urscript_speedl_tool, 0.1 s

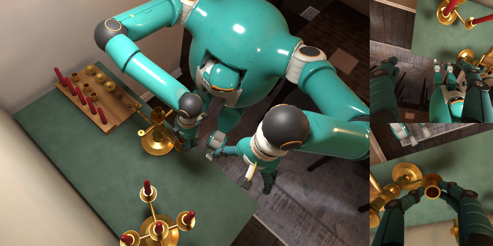R 69 815 365, -1 100 0, 58 0 -82, 24, tips 0 -20 146, 12 20 147, -12 20 147. L 195 572 182, 0 100 0, -85 0 52, 126, tips 0 75 145, 12 -74 147, -12 -74 147. Base. Camera 1014, 9 88 47, 100 -10 0

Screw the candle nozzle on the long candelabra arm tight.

speedl(in_tool([0.000, 0.000, 0.000, 0.00, 0.00, 0.33]), a=5) # right
rq_move(239) # right
set_thumb([0.000, 0.000, 0.000]) # right
set_index([0.000, 0.000, 0.000]) # right
set_middle([0.000, 0.000, 0.000]) # right
speedl(in_tool([0.000, 0.000, 0.000, 0.00, 0.00, 0.00]), a=5) # left
rq_move(0) # left
set_thumb([0.000, 0.000, 0.000]) # left
set_index([0.000, 0.000, 0.000]) # left
set_middle([0.000, 0.000, 0.000]) # left
set_base([0.000, 0.000, 0.00])
